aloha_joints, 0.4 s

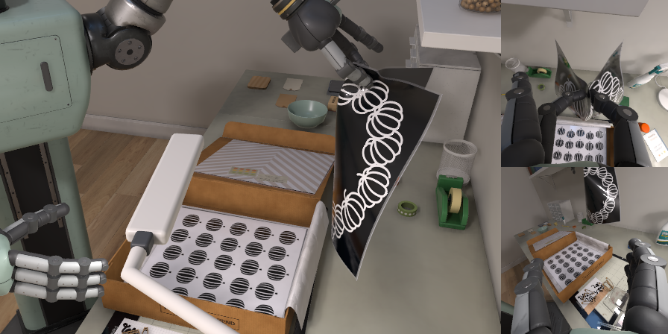R joints 55 37 -35 95 -66 29 148, 557 -15 290, -5 97 -22, 99 3 -10, 126, tips 0 -75 145, 23 74 147, 0 74 147, -23 74 147. L joints -16 145 31 103 -76 3 -92, 593 452 448, 52 52 -67, 71 -71 0, 0, tips 0 12 144, 23 -88 141, 0 -5 143, -23 -88 141. Torso joints 629. Camera 1146 -97 766, -72 44 -54, 52 85 1
[-0.284, 2.527, 0.543, 1.794, -1.330, 0.054, -1.600, 0.00, 0.000, 0.012, 0.144, 0.023, -0.088, 0.141, 0.000, -0.005, 0.143, -0.023, -0.088, 0.141, 0.963, 0.647, -0.610, 1.661, -1.160, 0.508, 2.585, 1.00, 0.000, -0.075, 0.145, 0.023, 0.074, 0.147, 0.000, 0.074, 0.147, -0.023, 0.074, 0.147, 0.629]

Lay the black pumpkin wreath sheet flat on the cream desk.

[-0.325, 2.518, 0.527, 1.674, -1.293, 0.012, -1.697, 0.00, 0.000, 0.000, 0.138, 0.023, -0.090, 0.140, 0.000, 0.008, 0.137, -0.023, -0.090, 0.140, 0.961, 0.648, -0.610, 1.663, -1.160, 0.508, 2.585, 1.00, 0.000, -0.075, 0.145, 0.023, 0.074, 0.147, 0.000, 0.074, 0.147, -0.023, 0.074, 0.147, 0.629]
